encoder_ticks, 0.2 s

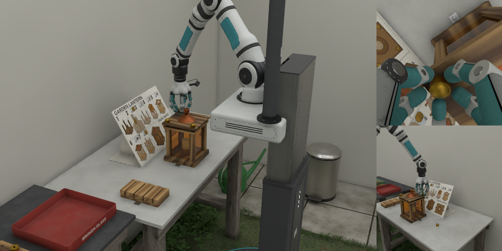R joints 24 35 112 0 33 -115, 508 -195 223, 0 0 -100, -2 100 0, 31, tips 0 -23 146, 22 -7 146, 14 20 147, -14 19 147, -23 -7 147. Torso joints 839. Base. Camera -486 1676 1073, 41 -81 -41, -89 -45 -1
2317,2445,3322,2050,2425,742,31,0,-23,146,22,-7,146,14,20,147,-14,19,147,-23,-7,147,839,0,0,2048

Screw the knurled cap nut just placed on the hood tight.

2316,2444,3323,2048,2426,443,32,0,-23,146,22,-7,146,14,19,147,-15,19,147,-22,-7,147,839,0,0,2048
